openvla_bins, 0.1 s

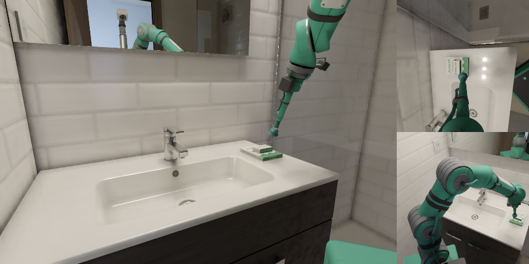R 250 5 708, -12 80 58, 55 54 -63, 40. Camera 262, -1 -98 -22

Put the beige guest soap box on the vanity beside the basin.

128 128 128 128 128 128 255
